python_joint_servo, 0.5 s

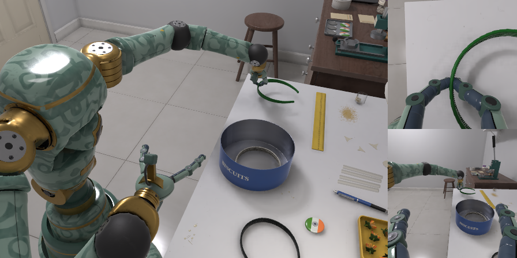R joints 51 46 -13 115 130 -68 48, 362 -90 1051, -4 100 -7, 100 5 7, 83, tips 0 -50 96, 0 49 97. L joints 91 74 -96 65 -114 70 -10, 405 570 792, 6 46 -88, 99 -14 0, 0, tips 0 4 96, 0 -5 96. Torso joints 253. Camera 525 -439 1436, -26 71 -65, 94 34 0
right.servo_j([0.898, 0.802, -0.227, 2.005, 2.274, -1.192, 0.845])
right.gripper.move(0.083)
right.move_thumb(0.000, -0.050, 0.096)
right.move_index(0.000, 0.049, 0.097)
left.servo_j([1.584, 1.298, -1.671, 1.130, -1.997, 1.225, -0.168])
left.gripper.move(0.000)
left.move_thumb(0.000, 0.004, 0.096)
left.move_index(0.000, -0.005, 0.096)
torso.move(0.253)

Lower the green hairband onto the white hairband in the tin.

right.servo_j([0.898, 0.802, -0.228, 2.004, 2.274, -1.192, 0.844])
left.servo_j([1.730, 1.387, -1.576, 1.566, -2.068, 1.541, -0.061])
left.move_thumb(0.000, -0.014, 0.084)
left.move_index(0.000, 0.020, 0.078)
